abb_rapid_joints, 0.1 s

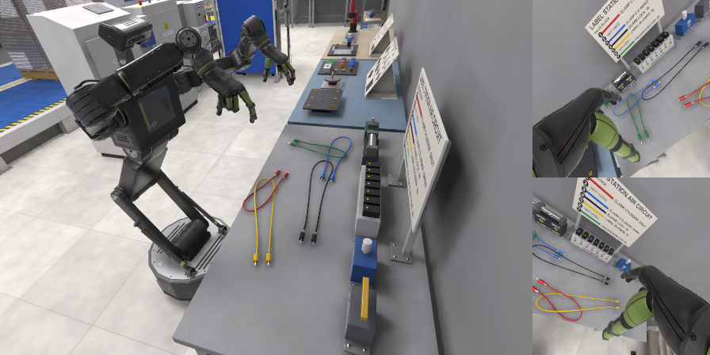R joints 122 28 -91 81 -94 87 -127, 551 -112 388, 0 0 -100, 100 0 0, 96, tips 15 -12 123, 23 106 124, 6 106 125, -10 40 66, -21 39 60. L joints 98 57 -59 100 76 -98 38, 499 300 342, 0 0 -100, -100 0 0, 96, tips 15 12 123, 23 -106 124, 6 -106 125, -10 -40 66, -21 -39 60. Torso joints 419. Base. Camera 999 -759 749, -39 69 -61, 90 44 -8
T_ROB_R: MoveAbsJ [122.5,28.1,-90.7,81.3,-93.6,86.6,-126.5], vmax, fine, tool0;
T_ROB_R: g_MoveTo 96.0;
T_ROB_R: Set_thumb [15.0,-12.3,123.0];
T_ROB_R: Set_index [23.2,105.5,124.3];
T_ROB_R: Set_middle [6.1,106.3,125.3];
T_ROB_R: Set_ring [-9.7,39.9,66.2];
T_ROB_R: Set_little [-21.4,39.0,59.7];
T_ROB_L: MoveAbsJ [98.0,57.1,-59.5,99.8,75.8,-97.8,37.6], vmax, fine, tool0;
T_ROB_L: g_MoveTo 96.0;
T_ROB_L: Set_thumb [15.1,12.3,123.0];
T_ROB_L: Set_index [23.2,-105.5,124.3];
T_ROB_L: Set_middle [5.9,-106.2,125.3];
T_ROB_L: Set_ring [-9.7,-40.1,66.2];
T_ROB_L: Set_little [-21.4,-39.1,59.9];
Set_torso [419.3];
Set_base [0.0,0.0,0.0];

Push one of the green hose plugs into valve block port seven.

T_ROB_R: MoveAbsJ [122.5,27.9,-90.7,81.2,-93.6,86.7,-126.6], vmax, fine, tool0;
T_ROB_R: Set_thumb [14.9,-12.0,123.1];
T_ROB_R: Set_index [23.1,105.6,124.3];
T_ROB_R: Set_middle [5.9,106.3,125.3];
T_ROB_R: Set_ring [-9.8,40.0,66.1];
T_ROB_R: Set_little [-20.5,38.4,59.8];
T_ROB_L: MoveAbsJ [97.9,57.2,-59.4,99.6,75.9,-97.8,37.4], vmax, fine, tool0;
T_ROB_L: Set_thumb [15.1,12.0,123.1];
T_ROB_L: Set_index [23.1,-105.7,124.2];
T_ROB_L: Set_middle [6.0,-106.2,125.3];
T_ROB_L: Set_ring [-9.7,-40.2,66.0];
T_ROB_L: Set_little [-21.3,-39.1,59.9];
Set_base [40.5,-7.5,4.3];
